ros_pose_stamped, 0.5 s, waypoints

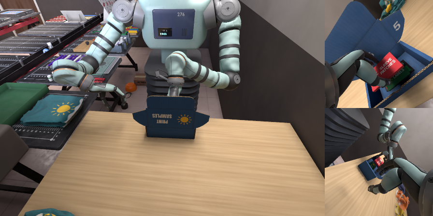R 444 -196 142, 7 26 -96, -25 94 23, 44, tips 13 11 105, 18 68 105, 3 68 105. L 421 21 91, 1 0 -100, -100 -4 -1, 35, tips 13 -7 105, 13 -72 105, 5 -38 53. Base. Camera 941 62 562, -76 -11 -64, -12 99 -3
right_pose: {position: {x: 0.4440, y: -0.1962, z: 0.1420}, orientation: {x: -0.122, y: 0.983, z: 0.125, w: 0.053}}
right_gripper: {position: 0.0441}
right_thumb: {thumb_x: 0.0126, thumb_y: 0.0111, thumb_z: 0.1047}
right_index: {index_x: 0.0182, index_y: 0.0678, index_z: 0.1049}
right_middle: {middle_x: 0.0034, middle_y: 0.0677, middle_z: 0.1050}
left_pose: {position: {x: 0.4211, y: 0.0208, z: 0.0913}, orientation: {x: -0.721, y: 0.693, z: -0.004, w: 0.002}}
left_gripper: {position: 0.0351}
left_thumb: {thumb_x: 0.0132, thumb_y: -0.0071, thumb_z: 0.1045}
left_index: {index_x: 0.0129, index_y: -0.0720, index_z: 0.1053}
left_middle: {middle_x: 0.0053, middle_y: -0.0375, middle_z: 0.0530}
base: {forward: 0.0000, left: 0.0000, turn_left: 0.000}

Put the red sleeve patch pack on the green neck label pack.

right_pose: {position: {x: 0.4439, y: -0.1960, z: 0.1421}, orientation: {x: -0.122, y: 0.983, z: 0.125, w: 0.052}}
right_gripper: {position: 0.0447}
right_thumb: {thumb_x: 0.0127, thumb_y: 0.0108, thumb_z: 0.1047}
right_index: {index_x: 0.0179, index_y: 0.0681, index_z: 0.1057}
right_middle: {middle_x: 0.0034, middle_y: 0.0675, middle_z: 0.1049}
left_pose: {position: {x: 0.4211, y: 0.0200, z: 0.0619}, orientation: {x: -0.721, y: 0.693, z: -0.004, w: 0.002}}
left_gripper: {position: 0.0201}
left_thumb: {thumb_x: 0.0138, thumb_y: -0.0187, thumb_z: 0.1037}
left_index: {index_x: 0.0136, index_y: -0.0605, index_z: 0.1046}
left_middle: {middle_x: 0.0053, middle_y: -0.0376, middle_z: 0.0529}
base: {forward: 0.0001, left: 0.0001, turn_left: 0.000}
